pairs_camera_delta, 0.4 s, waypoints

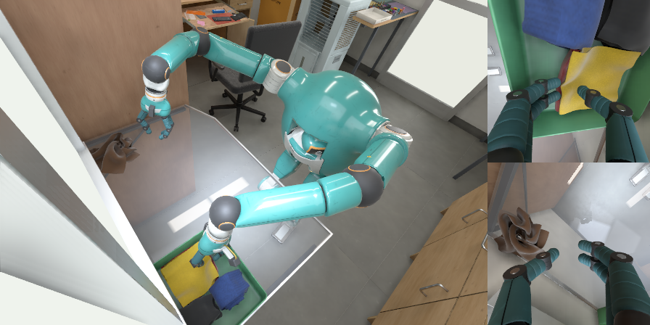R -307 -106 812, -27 65 71, 96 24 15, 29, tips 0 -23 145, 12 22 147, -12 22 146. L -101 267 654, -27 69 68, -72 32 -61, 25, tips 0 22 145, 12 -20 147, -12 -20 146. Base. Camera 1574, 12 -61 -78

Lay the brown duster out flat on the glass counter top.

R: index index_x=+0 index_y=+0 index_z=+0 middle middle_x=+0 middle_y=+0 middle_z=+0 | L: position x=+1 y=-6 z=-7 grip=-1 thumb thumb_x=+0 thumb_y=-1 thumb_z=+0 index index_x=+0 index_y=-1 index_z=+0 middle middle_x=+0 middle_y=-1 middle_z=+0 | base forward=+0 left=+0 turn_left=+0.0
